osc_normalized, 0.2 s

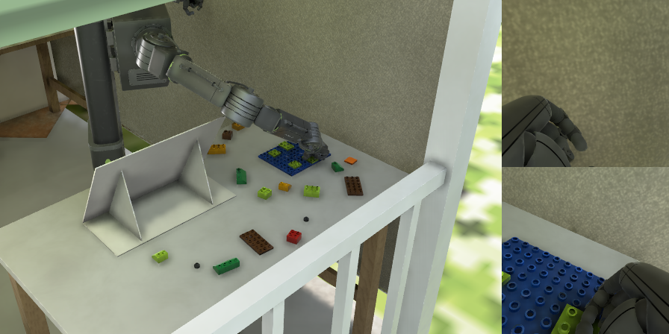R 545 -229 10, -18 33 -93, 88 48 0, 0, tips 16 33 86, 17 43 87, 6 37 58, -8 34 52, -17 33 47. L 299 559 273, 31 15 -94, -85 -39 -34, 9, tips 14 -24 91, 14 -55 92, 5 -37 62, -8 -34 56, -18 -33 50. Base. Camera -36 -1831 1077, 19 82 -55, 97 -23 0

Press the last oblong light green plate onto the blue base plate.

[-0.004, -0.005, -0.014, 0.000, 0.000, 0.000, 1.00, -0.001, -0.010, 0.006, -0.001, 0.018, 0.008, 0.000, 0.000, -0.008, 0.000, 0.000, -0.008, -0.003, -0.003, -0.009, -0.003, 0.000, 0.001, 0.000, 0.000, 0.000, 0.79, 0.000, 0.000, 0.000, 0.000, 0.000, 0.000, 0.000, 0.000, 0.000, 0.000, 0.000, 0.000, 0.000, 0.000, 0.000, 0.000, 0.000, 0.000]
